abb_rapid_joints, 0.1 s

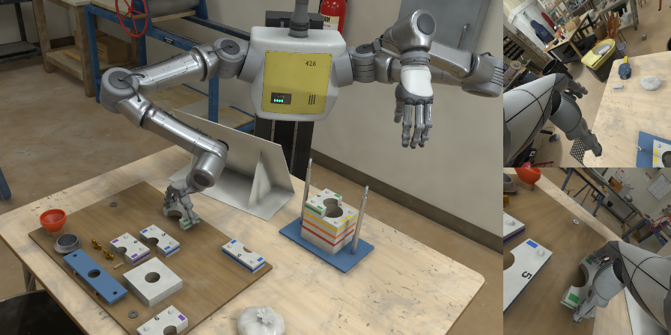R joints 65 68 -91 127 88 -99 -150, 426 -358 42, 0 0 -100, -72 -70 0, 103, tips 9 -10 133, 25 111 135, 7 108 135, -11 109 132. L joints 85 64 -47 119 76 -99 70, 621 193 463, 0 0 -100, -100 0 0, 104, tips 9 10 133, 25 -112 135, 6 -113 135, -11 -113 131. Torso joints 674. Base. Camera 1613 -204 953, -85 4 -52, 2 100 6
T_ROB_R: MoveAbsJ [65.2,67.8,-90.9,126.7,88.1,-98.6,-150.1], vmax, fine, tool0;
T_ROB_R: g_MoveTo 103.2;
T_ROB_R: Set_thumb [8.8,-9.5,133.2];
T_ROB_R: Set_index [25.0,111.2,135.2];
T_ROB_R: Set_middle [7.0,108.5,135.4];
T_ROB_R: Set_ring [-11.3,108.5,131.5];
T_ROB_L: MoveAbsJ [84.9,63.9,-46.9,119.4,75.6,-98.5,70.1], vmax, fine, tool0;
T_ROB_L: g_MoveTo 103.7;
T_ROB_L: Set_thumb [8.8,10.0,133.1];
T_ROB_L: Set_index [24.9,-112.5,134.8];
T_ROB_L: Set_middle [6.5,-112.6,135.3];
T_ROB_L: Set_ring [-11.3,-113.3,131.3];
Set_torso [673.9];
Set_base [0.0,0.0,0.0];

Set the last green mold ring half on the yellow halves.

T_ROB_R: MoveAbsJ [69.1,66.9,-87.8,127.3,95.6,-101.1,-145.9], vmax, fine, tool0;
T_ROB_R: g_MoveTo 88.6;
T_ROB_R: Set_thumb [7.8,14.5,137.2];
T_ROB_R: Set_index [23.8,100.5,138.2];
T_ROB_R: Set_middle [6.9,100.3,135.5];
T_ROB_R: Set_ring [-11.3,104.7,132.2];
T_ROB_L: MoveAbsJ [84.8,63.9,-46.9,119.4,75.6,-98.5,70.1], vmax, fine, tool0;
